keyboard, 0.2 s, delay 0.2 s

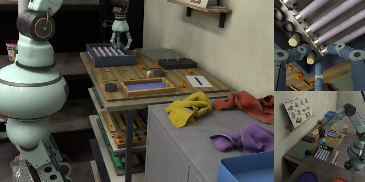R -77 399 1648, 1 100 1, 72 -1 70, 40, tips 0 -26 146, 23 13 146, -27 15 147. Base. Camera 495, 1 37 93, 100 -3 0

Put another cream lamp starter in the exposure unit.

> d22 r3 w36 q3 x2
